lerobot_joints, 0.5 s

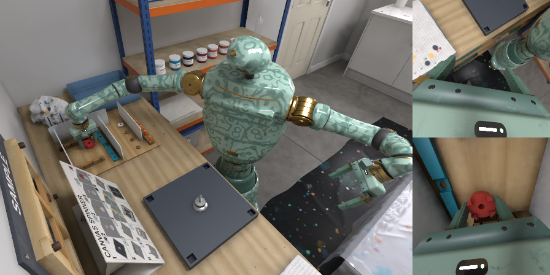R joints 28 78 -22 60 110 -99 -60, 375 -691 28, -1 -1 -100, 91 -41 0, 57. L joints -24 80 60 110 163 -122 -10, 361 411 274, 14 -54 -83, -96 -27 1, 110. Torso joints 287. Base. Camera 977 171 934, -68 -26 -68, -39 92 4
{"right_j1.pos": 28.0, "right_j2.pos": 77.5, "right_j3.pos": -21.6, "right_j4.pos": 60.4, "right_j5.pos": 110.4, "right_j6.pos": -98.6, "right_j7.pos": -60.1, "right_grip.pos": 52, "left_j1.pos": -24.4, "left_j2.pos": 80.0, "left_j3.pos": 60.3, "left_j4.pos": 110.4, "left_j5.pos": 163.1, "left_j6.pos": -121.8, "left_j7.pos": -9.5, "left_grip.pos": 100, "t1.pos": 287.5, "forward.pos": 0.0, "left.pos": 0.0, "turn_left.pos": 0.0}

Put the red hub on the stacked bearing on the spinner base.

{"right_j1.pos": 24.9, "right_j2.pos": 87.6, "right_j3.pos": -21.4, "right_j4.pos": 74.6, "right_j5.pos": 120.4, "right_j6.pos": -101.1, "right_j7.pos": -48.5, "right_grip.pos": 47, "left_j1.pos": -24.4, "left_j2.pos": 80.0, "left_j3.pos": 60.3, "left_j4.pos": 110.3, "left_j5.pos": 163.0, "left_j6.pos": -121.8, "left_j7.pos": -9.6, "left_grip.pos": 100, "t1.pos": 287.5, "forward.pos": 0.0, "left.pos": 0.0, "turn_left.pos": 0.0}
